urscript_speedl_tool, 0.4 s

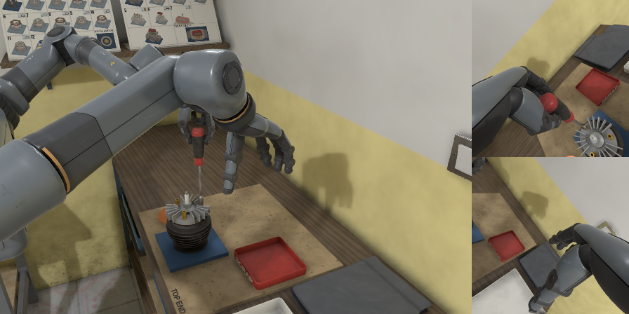R 24 320 602, 0 100 1, 68 0 74, 96, tips 17 -13 122, 29 106 123, 6 107 125, -18 107 121. L -104 388 929, -1 100 -1, -99 -1 -16, 21, tips 16 -28 123, 25 -67 125, 6 -63 124, -13 -40 60. Base. Camera 738, -1 43 90, 100 2 0

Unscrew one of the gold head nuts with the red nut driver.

speedl(in_tool([0.000, 0.000, 0.000, 0.00, 0.00, 0.00]), a=5) # right
rq_move(0) # right
set_thumb([0.000, 0.000, 0.000]) # right
set_index([0.000, 0.000, 0.000]) # right
set_middle([0.000, 0.000, 0.000]) # right
set_ring([0.000, 0.000, 0.000]) # right
speedl(in_tool([-0.001, -0.001, 0.001, 0.00, 0.01, -2.24]), a=5) # left
rq_move(238) # left
set_thumb([0.000, 0.000, 0.000]) # left
set_index([0.000, 0.000, 0.000]) # left
set_middle([0.000, 0.000, 0.000]) # left
set_ring([0.000, -0.001, -0.002]) # left
set_base([0.000, 0.000, 0.000])
